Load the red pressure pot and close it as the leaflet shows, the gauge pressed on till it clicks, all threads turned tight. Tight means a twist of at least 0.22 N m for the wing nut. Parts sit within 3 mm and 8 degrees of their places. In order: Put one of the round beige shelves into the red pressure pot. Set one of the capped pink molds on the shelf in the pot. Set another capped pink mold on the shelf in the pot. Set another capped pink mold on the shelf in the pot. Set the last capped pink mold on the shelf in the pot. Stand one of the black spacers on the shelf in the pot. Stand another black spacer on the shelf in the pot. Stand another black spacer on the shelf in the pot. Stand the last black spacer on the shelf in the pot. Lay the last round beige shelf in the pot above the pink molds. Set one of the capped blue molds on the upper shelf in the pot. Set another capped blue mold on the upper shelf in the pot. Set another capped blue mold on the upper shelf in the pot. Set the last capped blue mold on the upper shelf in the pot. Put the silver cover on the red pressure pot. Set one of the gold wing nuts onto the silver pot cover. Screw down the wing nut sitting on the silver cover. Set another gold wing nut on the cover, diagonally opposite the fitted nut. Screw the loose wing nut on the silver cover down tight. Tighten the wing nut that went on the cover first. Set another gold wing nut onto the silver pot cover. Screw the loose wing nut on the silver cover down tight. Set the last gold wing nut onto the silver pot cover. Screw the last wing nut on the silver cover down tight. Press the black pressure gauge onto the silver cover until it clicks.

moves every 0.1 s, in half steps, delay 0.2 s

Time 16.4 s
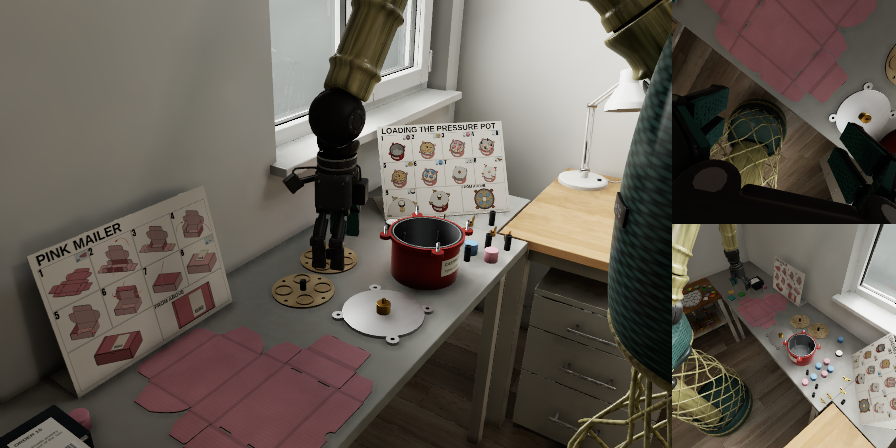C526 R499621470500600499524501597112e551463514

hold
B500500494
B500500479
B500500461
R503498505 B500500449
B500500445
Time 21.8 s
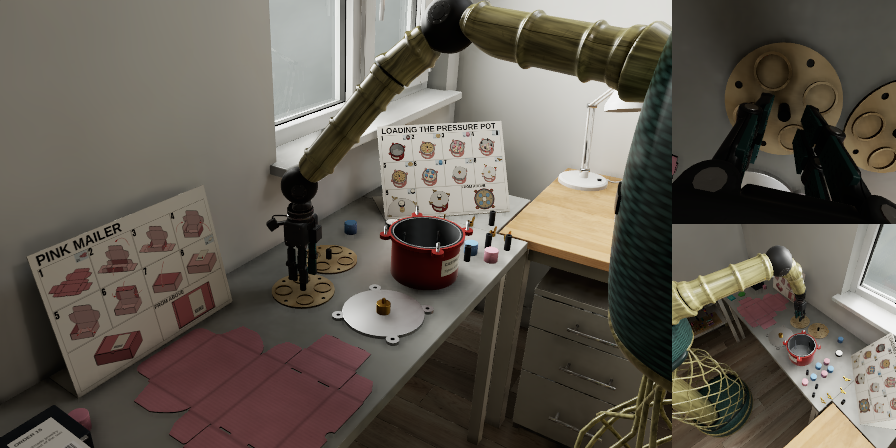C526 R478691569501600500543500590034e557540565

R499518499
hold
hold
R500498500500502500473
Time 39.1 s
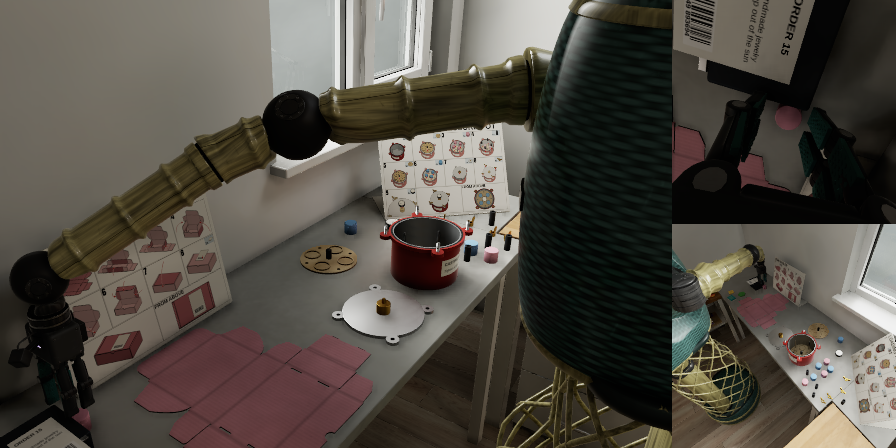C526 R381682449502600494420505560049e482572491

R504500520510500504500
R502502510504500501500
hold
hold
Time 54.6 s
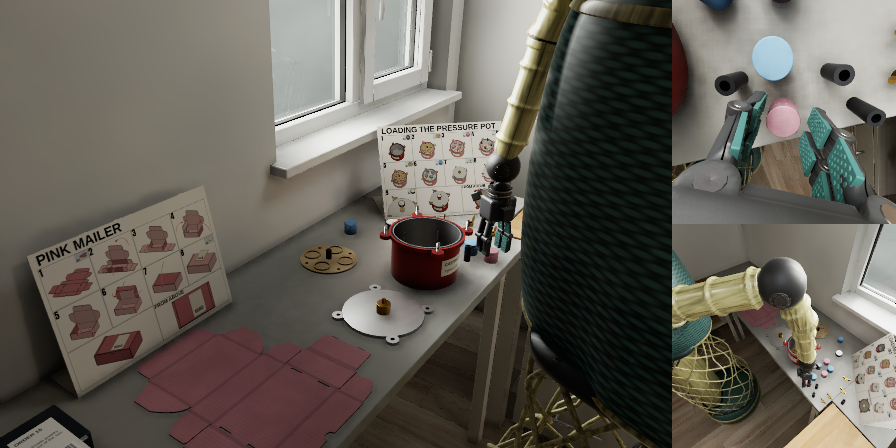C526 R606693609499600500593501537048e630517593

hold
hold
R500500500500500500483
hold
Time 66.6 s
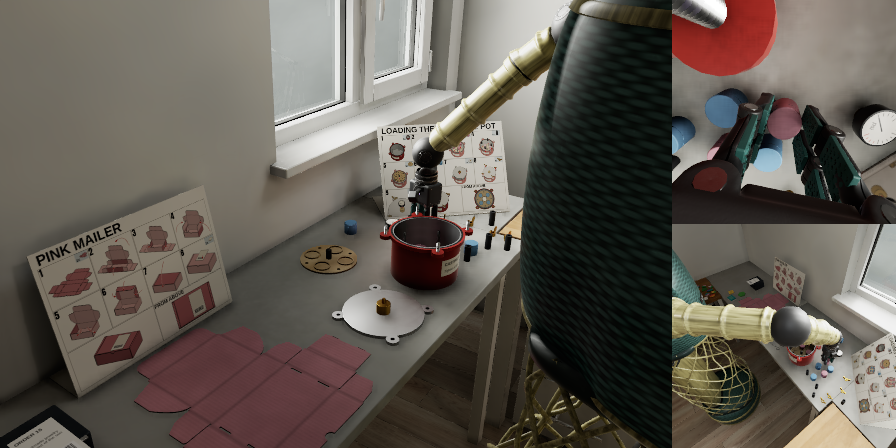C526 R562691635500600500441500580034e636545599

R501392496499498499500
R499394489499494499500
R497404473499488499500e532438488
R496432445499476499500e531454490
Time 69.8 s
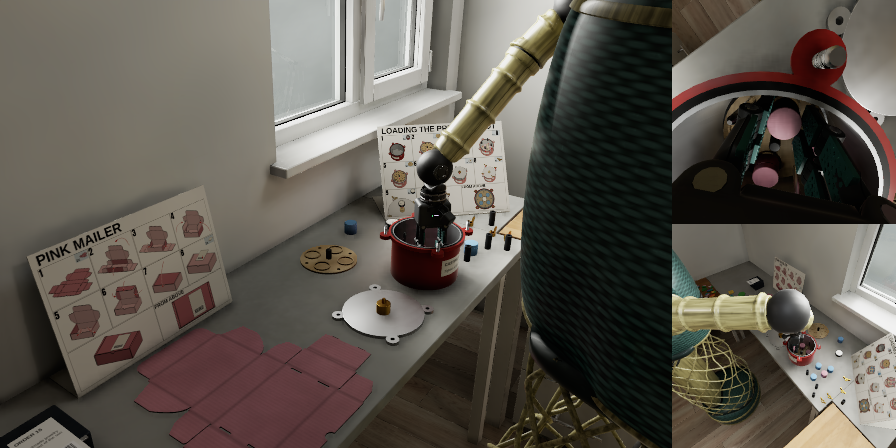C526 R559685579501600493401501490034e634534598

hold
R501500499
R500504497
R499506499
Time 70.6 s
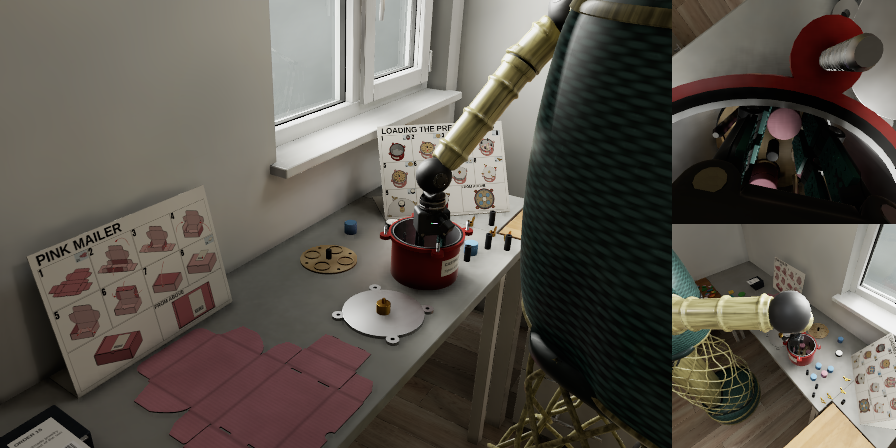C526 R558689579501600494401501490034e632537598

hold
R500502500
hold
hold
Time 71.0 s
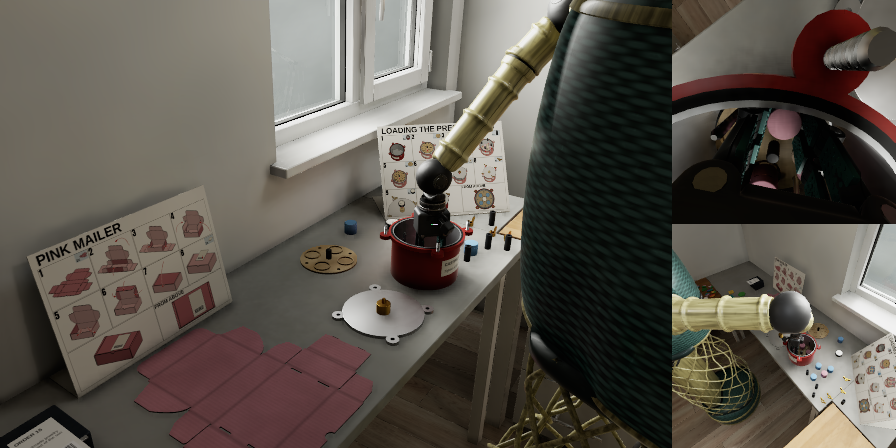C526 R558690579501600494401500490034e632537598

R500502500500500500510
R500502500500500500507e504506501
Re504506501
hold
R499490499
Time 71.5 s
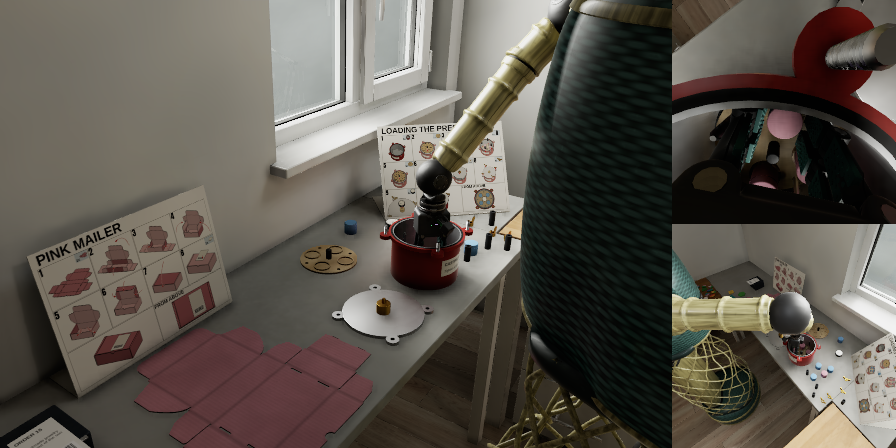C526 R558690579501600494401501490041e632538598

R499474499
R499450499e518466498
R501422499e531448496
R502406504500498500500e536438492
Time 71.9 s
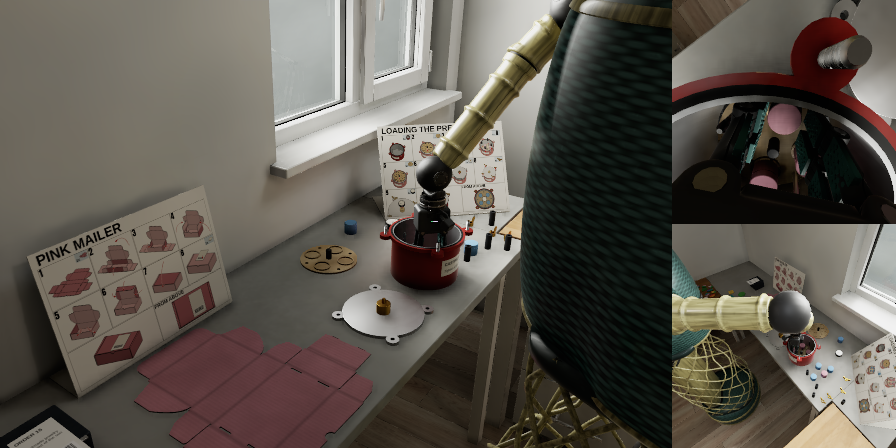C526 R558686579501600494401501490041e633536598

R506404511500496500500e543438491
R516424533500492500507e555456493
R529458564500484500500e561484498
R540486584500478500500e558504501
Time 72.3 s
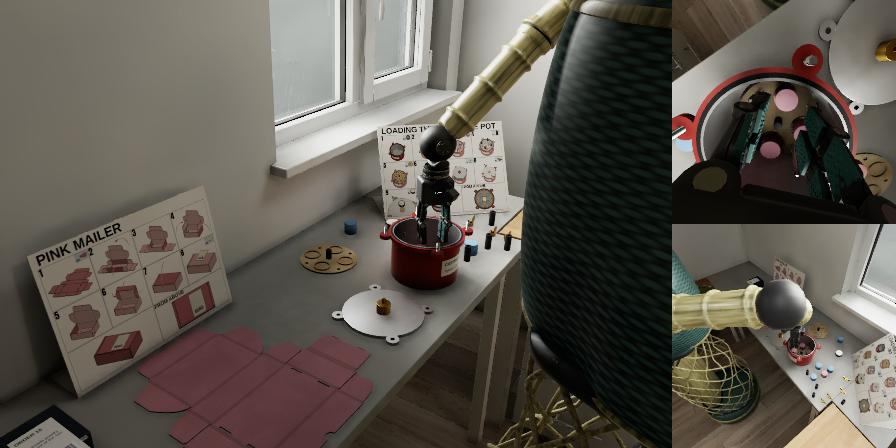C526 R559667581501600494401500488041e641523596

R545502594501476501500e557516503
R546508595503476500500e551520503
R545510594503476500500e547522502
R542508594503476500500e541526502
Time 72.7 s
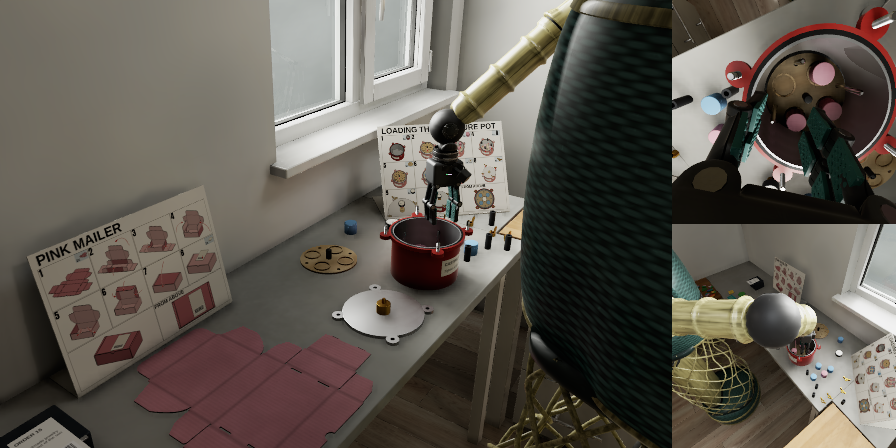C526 R568664600501600495404499472048e654523596

R546508595503476500500e543524501
R545512594504474501500e534524501
R543524590504472501500e526530501
R534542573504472501500e509540505
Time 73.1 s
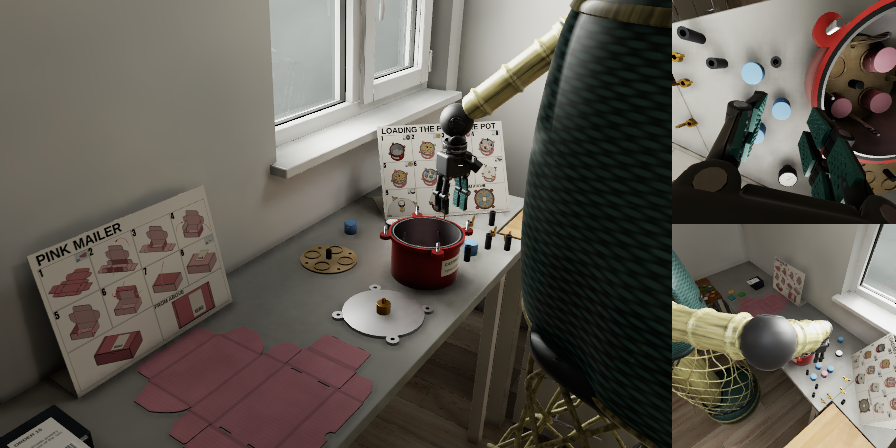C526 R578666621501600497411499455048e664528596

R519568544503474500500e489552509
R507572519503478500500e482546508
R502556504503486500500e482530505
R499530499503492500500e490514502
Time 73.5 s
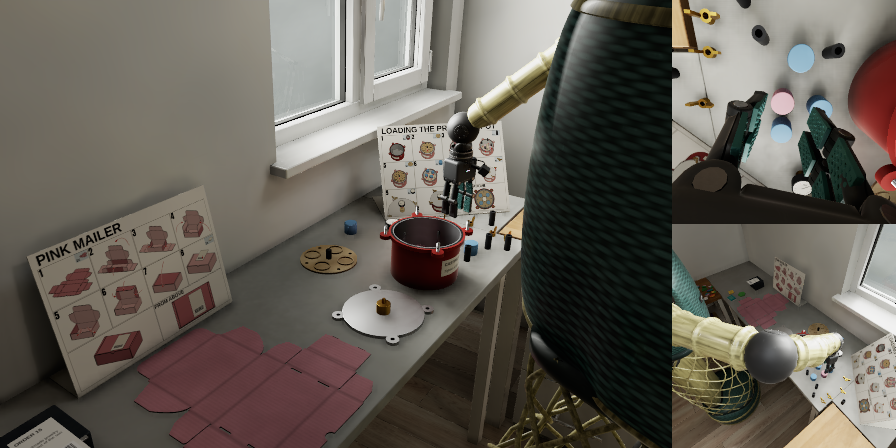C526 R585677634501600498422500438048e667537597

hold
R497500497
hold
hold
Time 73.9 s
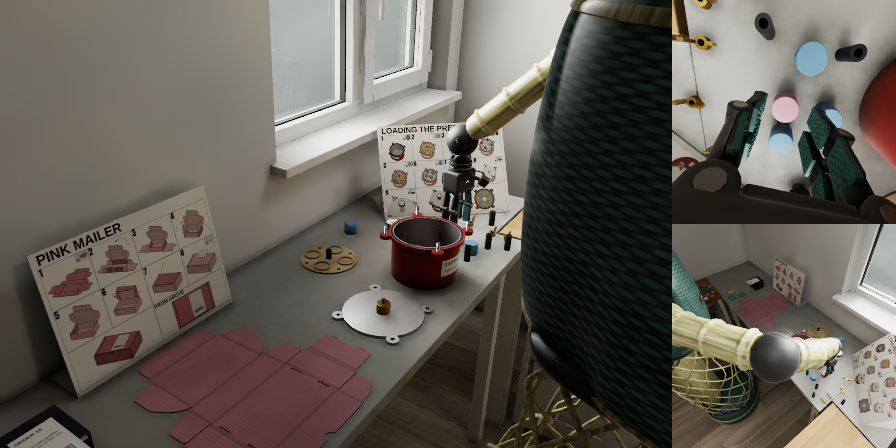C526 R585683634501600500425500433048e664542598

hold
R499512499
R499526499
R499538499
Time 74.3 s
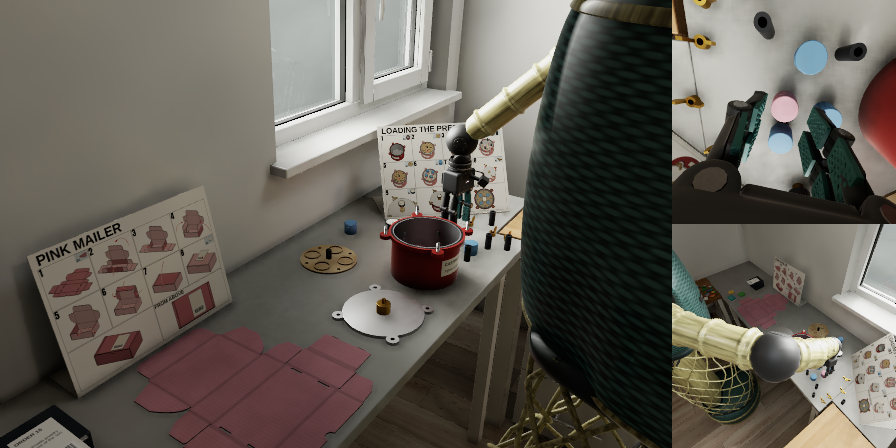C526 R585684634501600500425500434048e664542598

R499544499
R500540497e490528502
R500528497
R500514500
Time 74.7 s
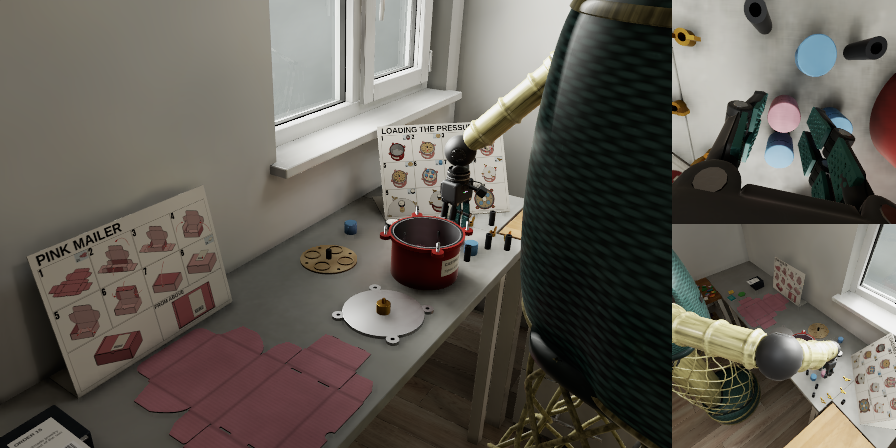C526 R584692634501600500425500434048e660546599

hold
hold
R500498497501500501483
hold
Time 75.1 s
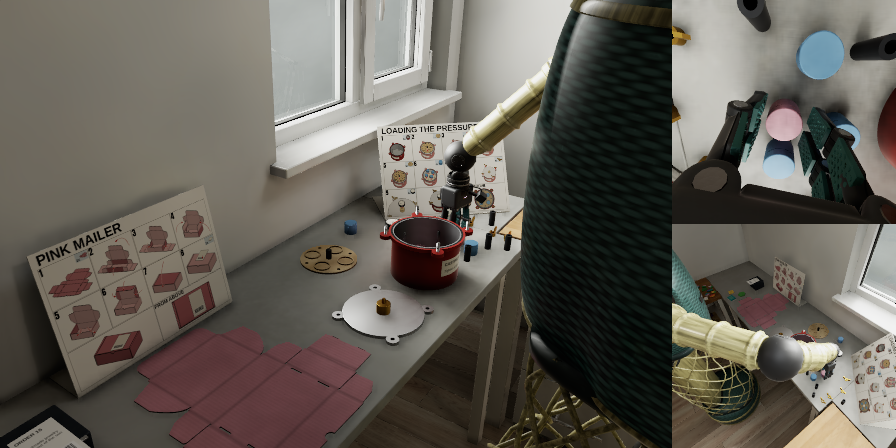C526 R584695634501600500425500434048e660549599

hold
hold
hold
R500500500500500500496
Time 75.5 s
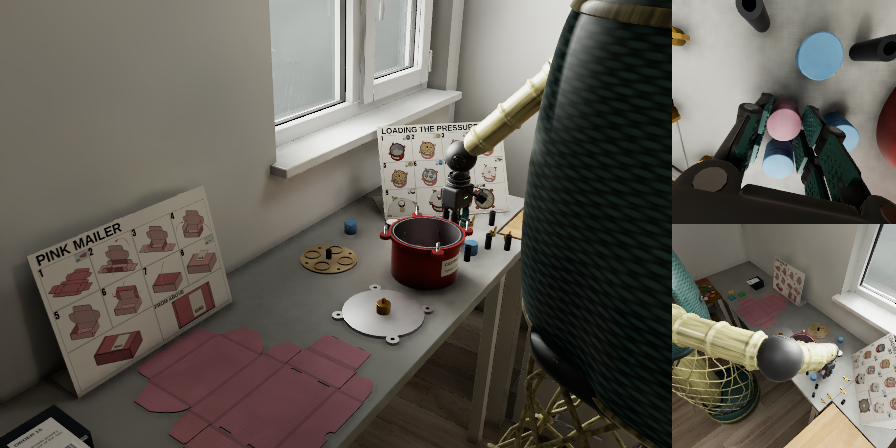C526 R585695634500600500425500434034e660549599

hold
hold
R499484499
R499466499
R499436499
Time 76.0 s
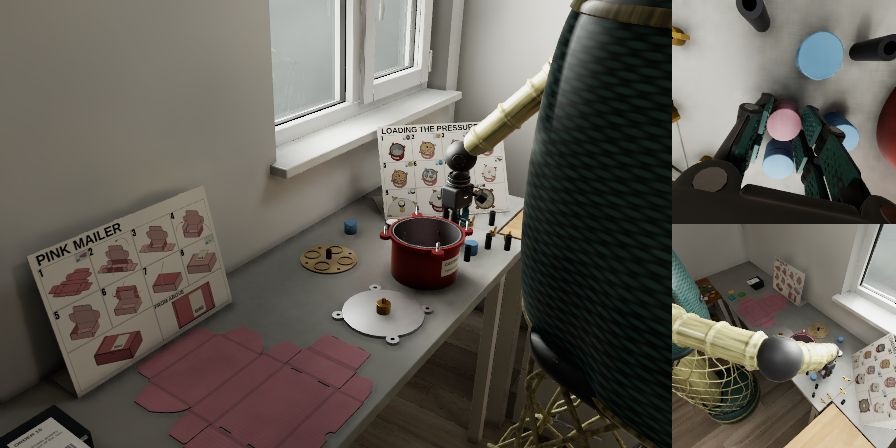C526 R585695634500600500425500434034e660549599

R500412497e529452494
R497400492499508499500e532444491
R493402483499520499500e525442490
R485418463500544497500e509438490
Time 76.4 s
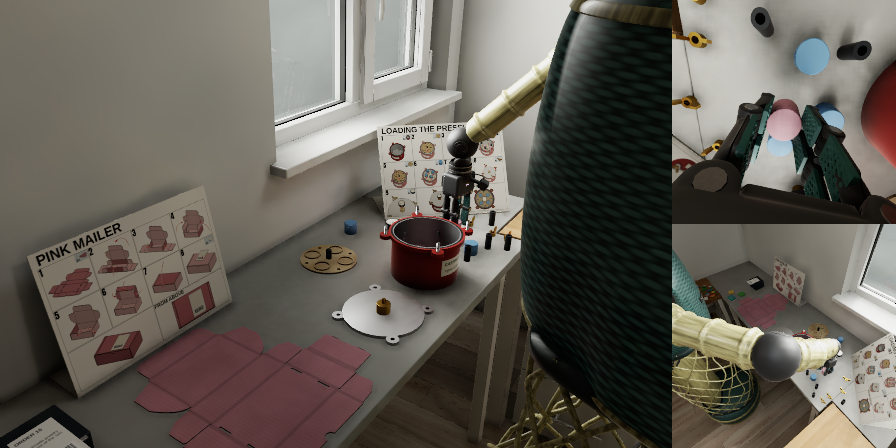C526 R585683634500600501425500434034e664541598

R479438443500568497500e490438491
R474458433501580499500e456424490
R475470432501582499500e443426489
R475476432500582497500e448440489
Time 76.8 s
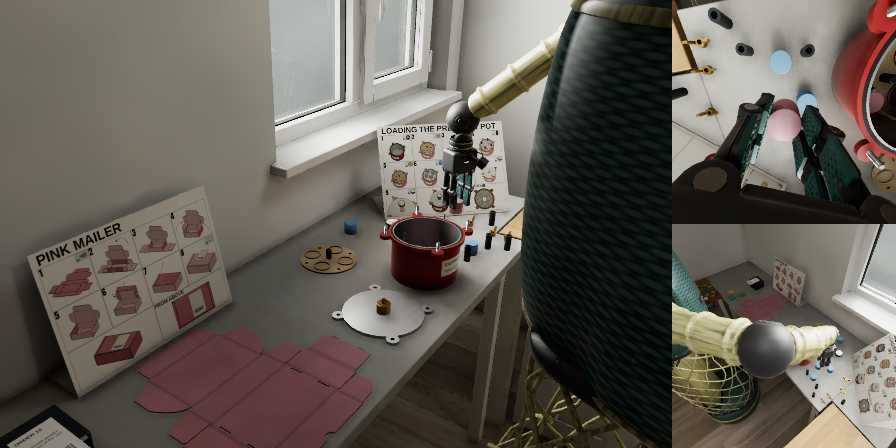C526 R582665627501600500408501460034e667527596

R474476433500582497500e456452490
R475478435501582499500e454454488
R475478432503584497500e450450484
R472478432503584497500e444452482
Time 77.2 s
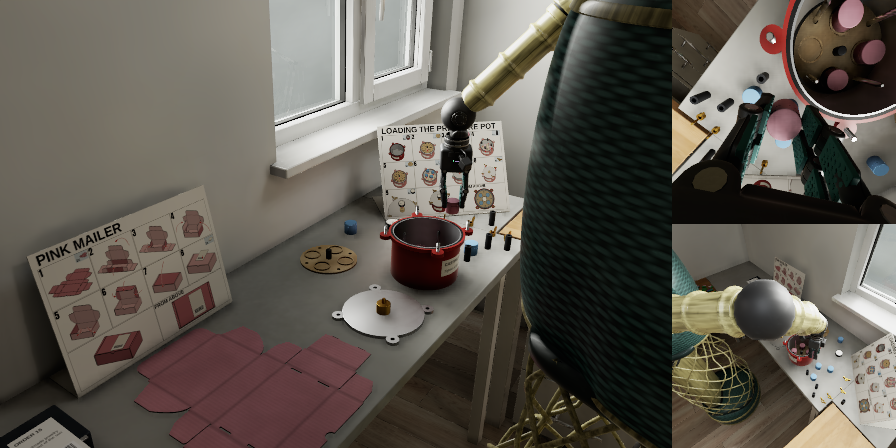C526 R576659612503600500402503521034e656513593

R475488438504586498500e438458482
R479500446504588498500
R488520462503584500500
R490532478503574500500
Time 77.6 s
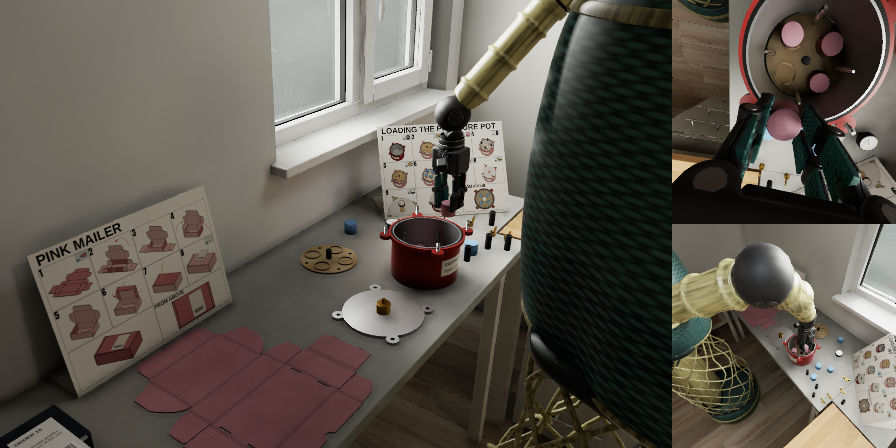C526 R571655598504600500435503576034e644503590

R495532488503554500500e455508497
R498522496501532499500
R500510500500514500500
hold
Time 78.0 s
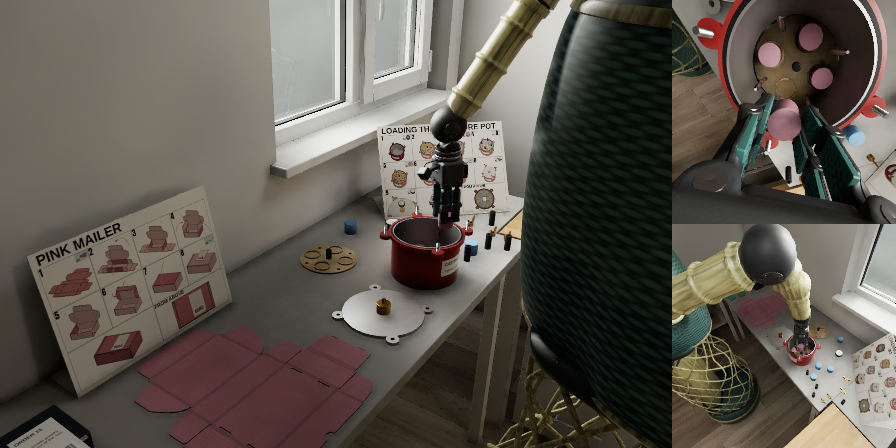C526 R569661592506600500483501599034e630501588

hold
hold
R499512499
R500530500
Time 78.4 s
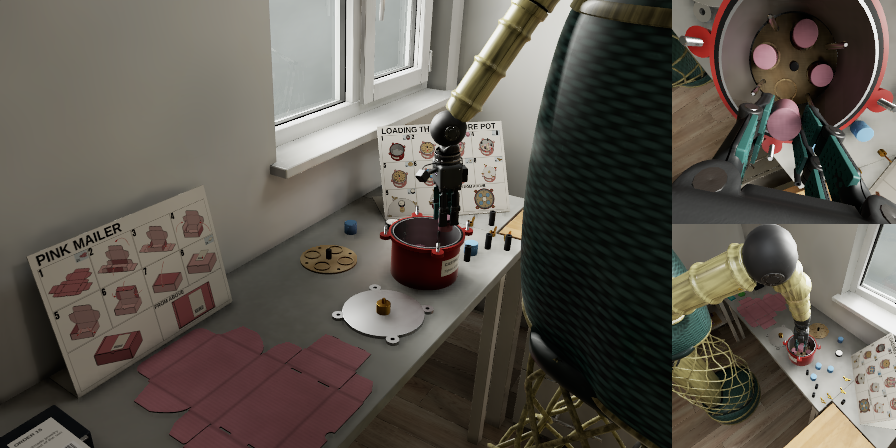C526 R569662592506600500489501599034e629502588

R500554500
R501572501e465550512
R503580500e462558512
R500576500e459558509
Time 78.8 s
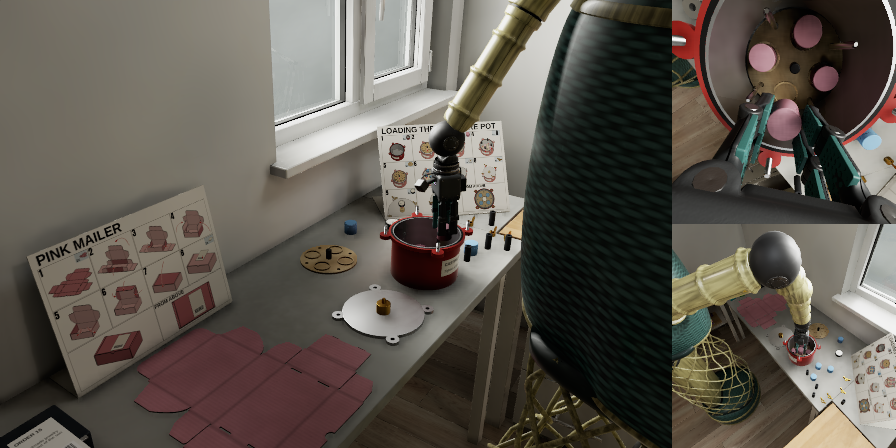C526 R569671592506600499489501599034e626506589

R501560499e469546507
R499540499e480532504
R499518499e489514501
R499504499e493504499
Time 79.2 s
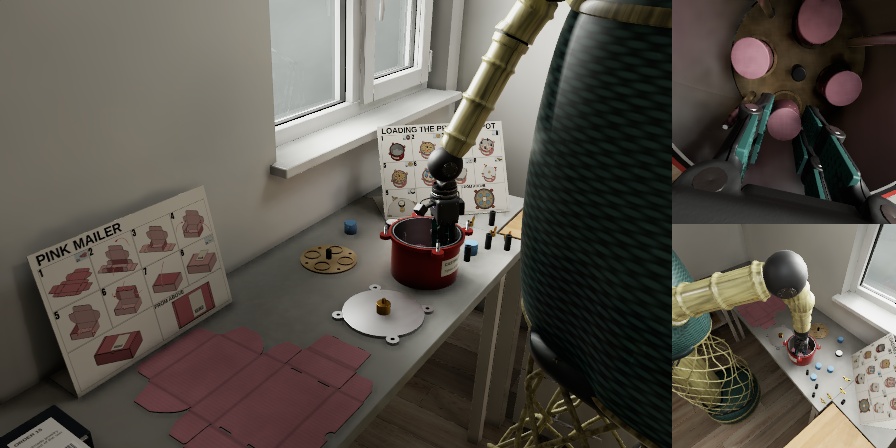C526 R569686592506600499489501599034e618518592

Re500498500
hold
hold
R500502500
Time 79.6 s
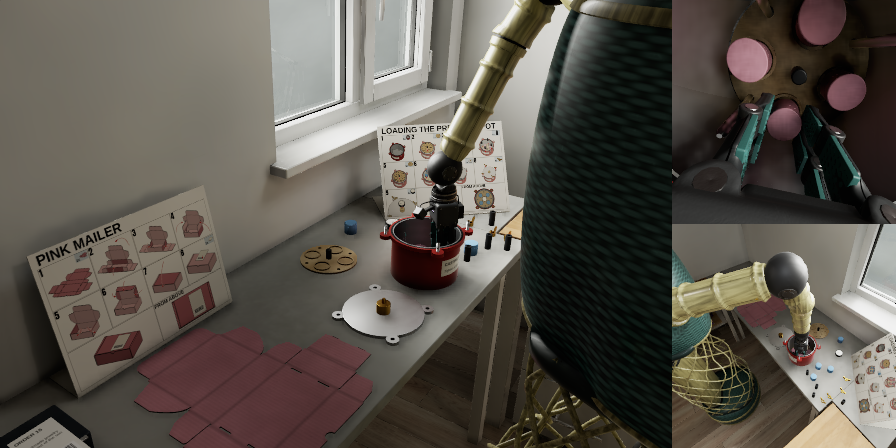C526 R569688592506600500489501599034e617520592

R500504500
R500506500
R500504500
R499504499
